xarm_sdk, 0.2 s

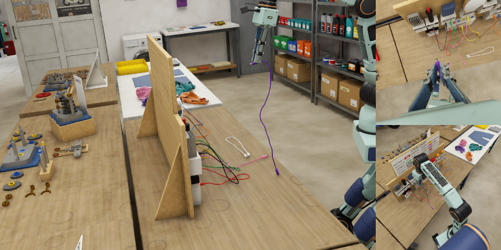R 493 117 550, 23 9 -97, 39 -92 1, 10. Base. Camera 410 1639 855, 23 -91 -34, -97 -21 -10
arm.set_servo_cartesian([493.5, 116.5, 550.3, 179.7, -14.0, 23.2])
arm.set_gripper_position(64)
base.move(0.0, 0.0, 0.0)

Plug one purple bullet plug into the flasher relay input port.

arm.set_servo_cartesian([493.4, 116.7, 550.3, 179.7, -14.0, 23.2])
arm.set_gripper_position(3)
